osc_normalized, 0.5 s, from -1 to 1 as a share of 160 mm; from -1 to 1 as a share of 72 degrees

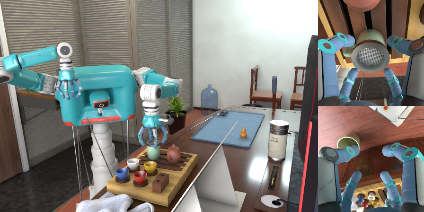R 311 -137 280, -1 0 -100, 24 97 0, 51, tips 0 -32 123, 32 0 123, 0 32 123, -32 0 123. L 597 191 110, 0 0 -100, 100 -3 0, 68, tips 0 41 123, 41 0 123, 0 -41 123, -41 0 123. Base. Camera 1653 -48 564, -93 24 -26, 26 97 -3

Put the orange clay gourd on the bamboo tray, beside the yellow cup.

[0.000, 0.000, 0.000, 0.000, 0.000, 0.000, 0.19, 0.000, 0.000, 0.000, 0.000, 0.000, 0.000, 0.000, 0.000, 0.000, 0.000, 0.000, 0.000, -0.395, 0.060, 0.183, 0.000, -0.001, -0.135, -0.08, 0.000, 0.000, 0.000, 0.000, 0.000, 0.000, 0.000, 0.000, 0.000, 0.000, 0.000, 0.000, 0.000, 0.000, 0.000]
